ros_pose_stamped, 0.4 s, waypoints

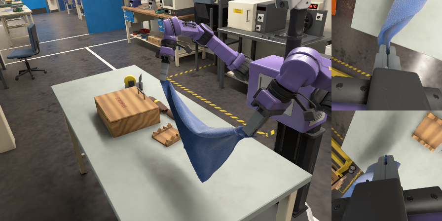R 589 -207 1226, 41 19 -89, -56 -72 -41, 4. L 591 280 1223, 37 -32 -87, -93 -13 -35, 5. Base. Camera 1082 708 1644, -42 -77 -48, -86 51 -8
right_pose: {position: {x: 0.5889, y: -0.2074, z: 1.2256}, orientation: {x: -0.912, y: 0.338, z: -0.163, w: 0.164}}
right_gripper: {position: 0.0042}
left_pose: {position: {x: 0.5906, y: 0.2804, z: 1.2233}, orientation: {x: -0.706, y: 0.661, z: -0.252, w: 0.010}}
left_gripper: {position: 0.0053}
base: {forward: 0.0000, left: 0.0000, turn_left: 0.000}

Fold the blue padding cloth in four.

right_pose: {position: {x: 0.5862, y: -0.2072, z: 1.2225}, orientation: {x: -0.913, y: 0.337, z: -0.163, w: 0.164}}
right_gripper: {position: 0.0000}
left_pose: {position: {x: 0.5879, y: 0.2805, z: 1.2201}, orientation: {x: -0.706, y: 0.661, z: -0.253, w: 0.010}}
left_gripper: {position: 0.0070}
